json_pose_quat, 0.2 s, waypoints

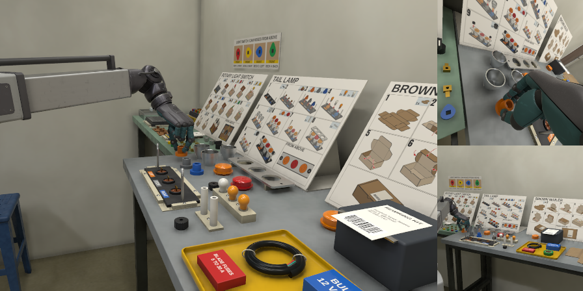R 622 530 43, 1 0 -100, 86 -52 0, 17, tips 15 30 122, 24 60 122, 6 62 123, -8 29 66, -16 30 57. Base. Camera 638 -459 282, 10 97 -23, 100 -9 3
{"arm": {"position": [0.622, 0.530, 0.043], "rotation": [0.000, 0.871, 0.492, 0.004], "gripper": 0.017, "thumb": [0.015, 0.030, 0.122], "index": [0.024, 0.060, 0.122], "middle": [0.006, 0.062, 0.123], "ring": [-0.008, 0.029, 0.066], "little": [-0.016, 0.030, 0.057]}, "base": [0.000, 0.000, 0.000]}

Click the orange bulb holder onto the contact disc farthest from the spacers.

{"arm": {"position": [0.620, 0.495, 0.060], "rotation": [0.001, 0.837, 0.548, 0.004], "gripper": 0.001, "thumb": [0.016, 0.040, 0.119], "index": [0.023, 0.055, 0.121], "middle": [0.006, 0.057, 0.121], "ring": [-0.008, 0.029, 0.064], "little": [-0.016, 0.031, 0.057]}}
